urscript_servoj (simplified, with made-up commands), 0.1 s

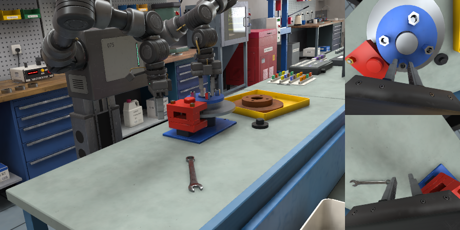R joints 117 23 -111 118 -70 18 130, 459 -161 142, 0 0 -100, -79 61 0, 32. L joints 118 16 -109 113 -69 20 140, 464 110 154, 0 0 -100, 72 69 0, 28. Torso joints 710. Base. Camera 1210 -950 459, -63 72 -29, 76 64 -7
right: servoj([2.0487, 0.4026, -1.9381, 2.0519, -1.2172, 0.3153, 2.2758])
right: rq_move(181)
left: servoj([2.0594, 0.2791, -1.9047, 1.9740, -1.2077, 0.3541, 2.4428])
left: rq_move(190)
set_torso([0.710])
set_base([0.000, 0.000, 0.0000])

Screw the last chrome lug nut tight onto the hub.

right: servoj([2.0489, 0.4035, -1.9379, 2.0533, -1.2171, 0.3148, 2.2763])
left: servoj([2.0589, 0.2778, -1.9023, 1.9750, -1.2095, 0.3537, 2.4534])
set_base([0.000, 0.000, -0.0002])
